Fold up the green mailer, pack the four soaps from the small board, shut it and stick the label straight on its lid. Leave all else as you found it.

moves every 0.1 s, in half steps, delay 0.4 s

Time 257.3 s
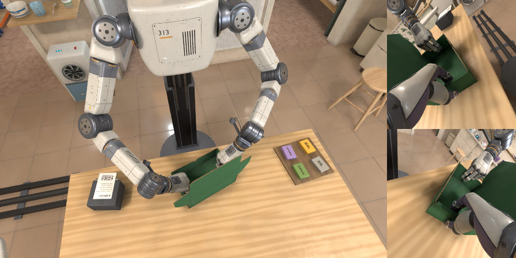C555 R481729337500600499587500549008t516530625i523553625m507554624r490544556l478541551e404666377 L531729364500600499588500548008t516467624i524444626m506444624r490456555l478458550e591671445

Ri500505500l500499503 Lm500497500r499503512
Rt500501500i500502500r500496510l500500502 Lr500502512
Rr500498509 Lm500499500r500501511l500500502
Rr499499509l501500502 Lr500500510
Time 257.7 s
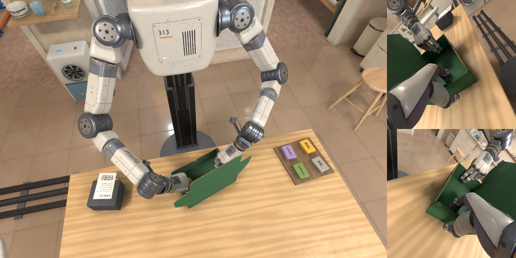C555 R481729337501600499588500548035t515520625i524570626m507570625r490543558l478540554e404666377 L532729364500600499588500548034t515478624i523428626m507430625r490457557l478459553e591671445

Rr499501508 Lr500499509l500500502
Rr499502508l500500502 Lr500498509
R501516498r500503508 L501516498l501500501
R501508498r500503508 L501510498r499497509l501500501
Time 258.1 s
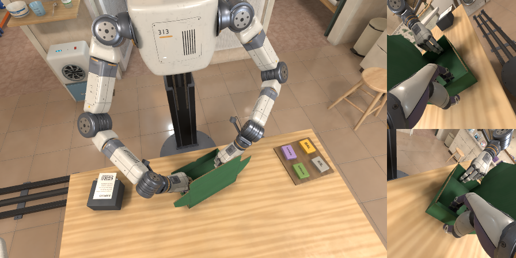C555 R481728337501600498588500548036t515521625i524572626m507572625r491538564l478539557e404665377 L532728364500600498588501548036t515479624i524427626m507428625r490462564l478461557e591671445

R501496498r500504508 L500498497r499496509
R503478500 L497480498
R503460502r500502505 L497458500504500501500r500497504
R502438511r500500499 L495430514503496502500r500499500
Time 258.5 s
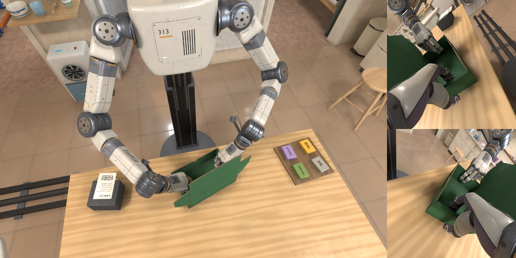C555 R481727336502600498588500548036t515521625i524572626m507572625r490538566l478539559e403665377 L532727364500600498588501548036t515479624i524427626m507428625r490462566l479461559e592671445

R501428523r500499496 L497414528504488505500r500501496
R500450520 L515432533505472511500r500501495e523480549
Rr500500497 L538462530505454516500e521480577
R500500500r500500498 L550484527506446522500e517476589
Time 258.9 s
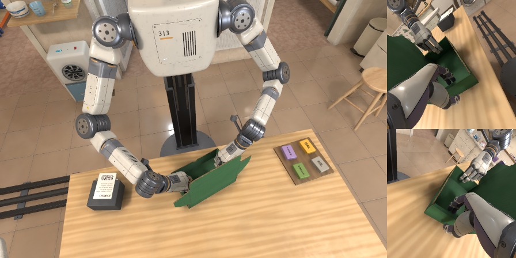C555 R481722336500600500588500548036t515521625i524572626m507572625r490542574l478539559e401664376 L532722364500600500587500548036t515479624i524427626m507428625r490458574l479461559e594669445

Rr500500498 L553488526506444522500r500500498e513474591
Rr500500498 L552486528506444522500r500500498
L549486528507442520500
Rr500499499 L550486529507442520500r500501498
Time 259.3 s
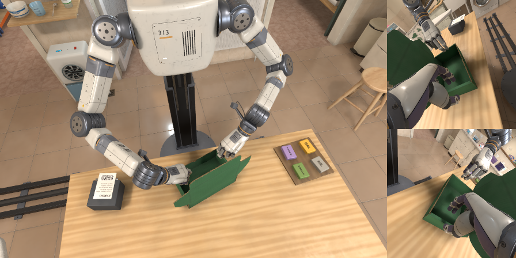C555 R481713339500600500588500548036t515521625i524572626m507572625r490541569l478539559e399662376 L535710371491600502574506567036t515479624i524427626m507428625r490459569l479461559e598664458

Rr500499499 L549488528507444520500
L550488527506446519500e456494584
L548490525506448519500
L531494518503466512500
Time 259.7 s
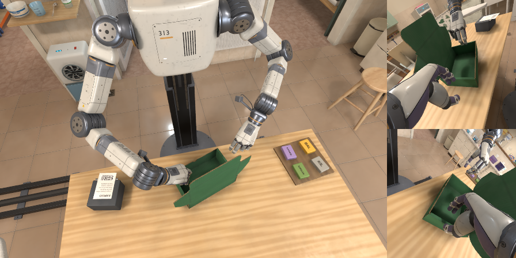C555 R481713339500600500588500548036t515521625i524572626m507572625r490541567l478539559e399662376 L545706376475597499540511591037t515479624i524427626m507428625r490459567l479461559e598659476

L511498508502486504500
hold
hold
hold
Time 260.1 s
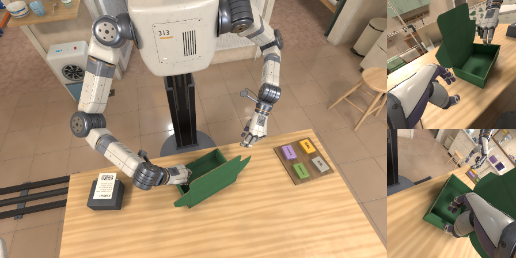C555 R481713339500600500588500548036t515521625i524572626m507572625r490540566l478539559e399662376 L555704381463592491502510599037t515479624i524427626m507428625r490460566l479461559e589658491

hold
hold
R500498503 L499500502
L499500502
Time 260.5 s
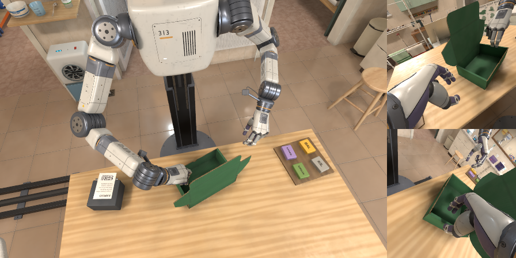C555 R481714339500600500588500548036t515521625i524572626m507572625r490540566l478539559e399662376 L555704382463592491499510600037t515479624i524427626m507428625r490460566l479461559e589658491

hold
hold
Rt500499500i500502500m500501500
Rt500492501i500510502m499506501r500499505l501500501
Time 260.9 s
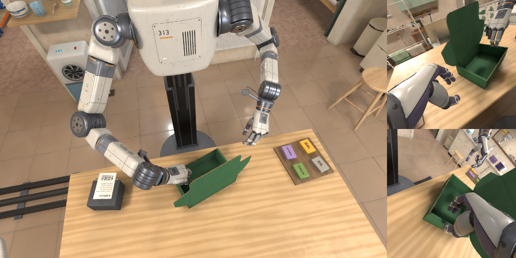C555 R481713340500600500588500548036t515521625i524572626m507572625r490540566l478539559e399662376 L555704382463592491500510600037t515479624i524427626m507428625r490460566l479461559e589658491

Rt500480501i499520502m499517502r499501524l501498515
Rt500473499i498527499m498526501r497527549l499509538
Rt500475497i497519497m498526499r498561547l493542546
Rt500485497i498512497m498517498r499559527l492562527
Rr500534505l495549504
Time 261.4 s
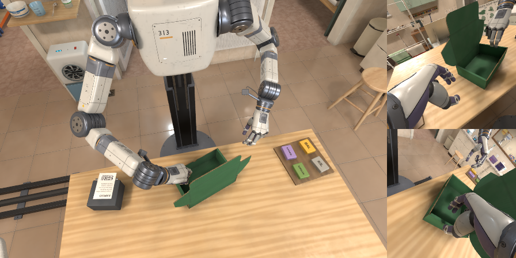C555 R481713340500600500588500548055t515512626i524584628m506580626r490538575l479538564e399662376 L555703382463592491500510600037t515479624i524427626m507428625r490460566l479461559e589658492

Rr500513498l499523494
Rr500508499l501508496
Rl500505498
Rl500502499
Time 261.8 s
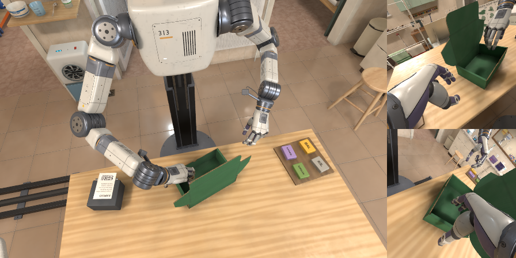C555 R481713340500600500588500548096t515488623i521604625m504606625r488599623l472594607e399662376 L555704382463592491500510600037t515479624i524427626m507428625r490460566l479461559e589658492

Rl500501499
Rl500502499
Lt499505501i499494501m500497501r500500502
Lt499516502i499482502m499487502r500502516l501502509
Lt500526500i498476500m498478502r498483545l500497531
Lt500526498i498478498m498473500r495454552l496470546
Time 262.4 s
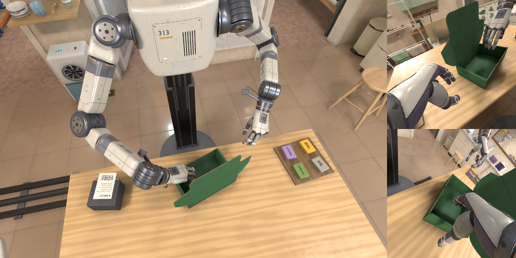C555 R481713340500600500588500548096t515488623i521605625m504606625r488607622l472604602e399662376 L555704382463592491500510600037t515479624i524427626m507428625r490460566l479461559e589658492

Lt500518497i498485497m498479498r498440535l490442534
Li499492498r500456510l493442510
Lr502479499l497468496
Lr500488498l501489495
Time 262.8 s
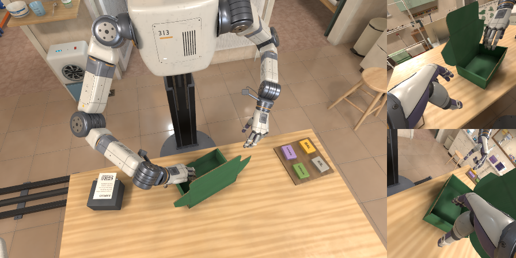C555 R481713340500600500588500548096t515488623i521605625m504606625r488607622l472605602e399662376 L555704382463592491500510600085t515504625i522402627m505405627r488444612l478456594e589658492

Ll501495497
hold
Ll500498499
Ll500499500
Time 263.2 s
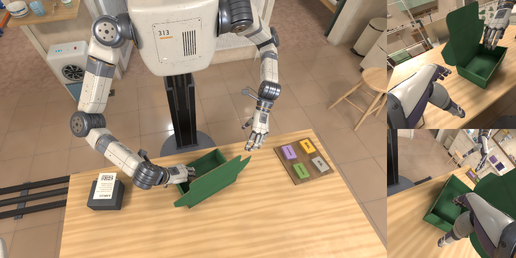C555 R481713340500600500588500548096t515488623i521605625m504606625r488607622l472605602e399662376 L555704382463592491500510600096t515512623i521395624m504394625r488397622l471400605e589658491

hold
hold
hold
hold
hold
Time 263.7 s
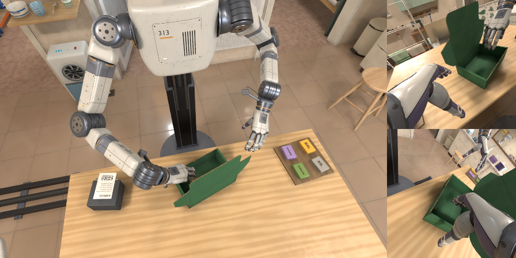C555 R481713340500600500588500548096t515488623i521605625m504606625r488607622l472605602e399662376 L555704382463592491500510600096t515513623i521395624m504394625r487393622l472396602e589658492

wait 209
R529498518t500506501i500497501m500496500r500496500l500497502 L515496479499490512500t500493501i500505501m500504500r500503500l500503502
R560498536t500510502i500495501m500490500r500489500l500492504 L531494458498480523500t500483502i500514501m500512500r500512500l500510505
R579500548i500495501m500495500l500496502 L540492445499476529500i500514501m500512500
R577506547m500495500r500496500l500498501 L540494445499476529500t500495500i500505500m500512500r500511500l500505502
R563530539i500502499m500497500r500499500 L539492444497476528500t500497500i500503500m500505500r500504500l501503501
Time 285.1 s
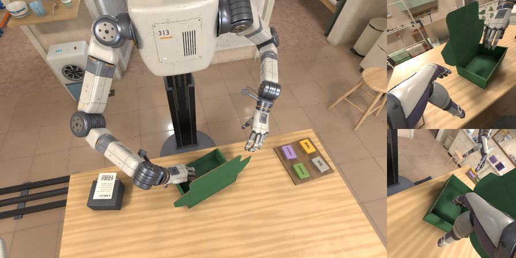C555 R482713341500600500588500548096t515489623i521604625m504605625r488606622l472604602e399663376 L556703381461591490497510599096t515511623i521396625m504395625r487394622l472398603e589659491

R545556530i500504498l500501500 L537492446496476529500i500501500m501500500r500504500
R525576516500500500500l500499500 L537492446496476529500t501490500i500505500m500501500
R514582508l501498501 L537494446499476529500t500498500i500501500
R506570502t500501500i501508498m500499500l500498501 L539494444499476529500t500492500i500504500m500505500
